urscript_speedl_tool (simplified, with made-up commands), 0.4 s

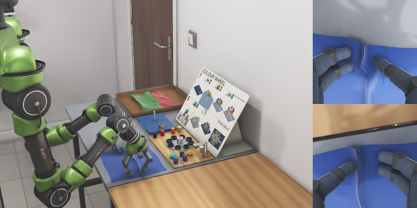R -97 957 1508, -1 100 0, -95 -1 -31, 31, tips 0 -22 142, 12 28 145, -12 26 145. L -166 957 1690, -1 100 -1, 92 1 39, 31, tips 0 22 142, 12 -29 145, -12 -25 145. Base. Camera 972, -1 40 92, 100 2 0

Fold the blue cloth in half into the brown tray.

right: speedl(in_tool([0.000, 0.001, 0.005, -0.01, 0.00, -0.02]), a=5)
right: rq_move(196)
right: set_thumb([0.000, -0.006, 0.006])
right: set_index([0.000, 0.002, 0.004])
right: set_middle([0.000, 0.001, 0.003])
left: speedl(in_tool([0.000, -0.002, 0.005, 0.00, 0.00, 0.00]), a=5)
left: rq_move(195)
left: set_thumb([0.000, 0.008, 0.006])
left: set_index([0.000, -0.003, 0.003])
left: set_middle([0.000, -0.005, 0.003])
set_base([0.000, 0.000, 0.000])
